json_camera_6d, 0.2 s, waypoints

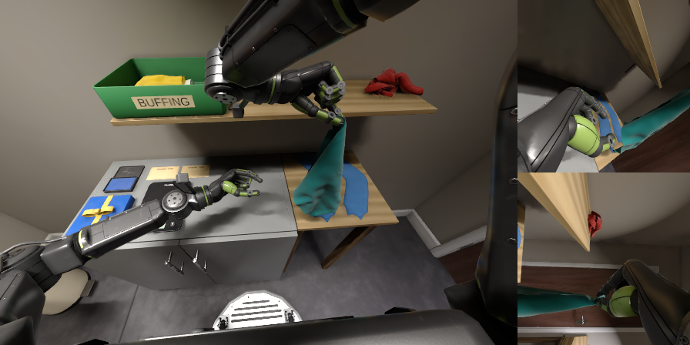R 155 -106 339, 77 64 10, 60 -76 26, 0, tips 12 41 125, 17 53 126, 6 45 63, -10 43 56, -22 42 51. L -6 40 512, 98 20 -4, -18 74 -65, 16, tips 14 -25 124, 15 -69 125, 6 -43 74, -10 -40 66, -22 -39 59. Base. Camera 1379, 0 -67 -74
{"right": {"position": [0.155, -0.106, 0.339], "rotation": [-0.243, 0.143, 0.959, 0.595, -0.759, 0.264], "gripper": 0.000, "thumb": [0.012, 0.041, 0.125], "index": [0.017, 0.053, 0.126], "middle": [0.006, 0.045, 0.063], "ring": [-0.010, 0.043, 0.056], "little": [-0.022, 0.042, 0.051]}, "left": {"position": [-0.006, 0.040, 0.512], "rotation": [0.101, -0.646, -0.757, -0.180, 0.736, -0.653], "gripper": 0.016, "thumb": [0.014, -0.025, 0.124], "index": [0.015, -0.069, 0.125], "middle": [0.006, -0.043, 0.074], "ring": [-0.010, -0.040, 0.066], "little": [-0.022, -0.039, 0.059]}, "base": [0.000, 0.000, 0.000]}

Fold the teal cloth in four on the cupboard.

{"right": {"position": [0.155, -0.106, 0.339], "rotation": [-0.244, 0.143, 0.959, 0.595, -0.759, 0.265], "gripper": 0.000, "thumb": [0.016, 0.055, 0.120], "index": [0.019, 0.038, 0.120], "middle": [0.006, 0.045, 0.063], "ring": [-0.010, 0.043, 0.056], "little": [-0.021, 0.041, 0.051]}, "left": {"position": [-0.006, 0.040, 0.512], "rotation": [0.101, -0.646, -0.757, -0.180, 0.736, -0.652], "gripper": 0.017, "thumb": [0.015, -0.025, 0.124], "index": [0.015, -0.069, 0.125], "middle": [0.006, -0.043, 0.074], "ring": [-0.010, -0.040, 0.066], "little": [-0.021, -0.039, 0.059]}, "base": [0.000, 0.000, 0.000]}
